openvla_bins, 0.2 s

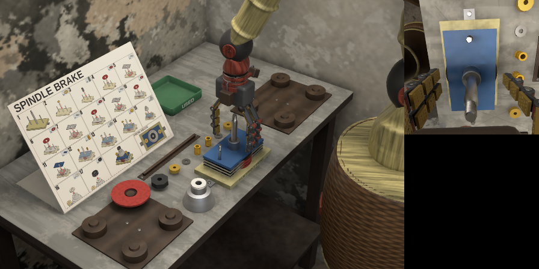R 86 7 1673, 1 81 58, -80 -34 49, 103. Base. Camera 1072, -1 -81 -58

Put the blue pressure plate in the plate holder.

128 135 133 128 128 128 199 128 128 128
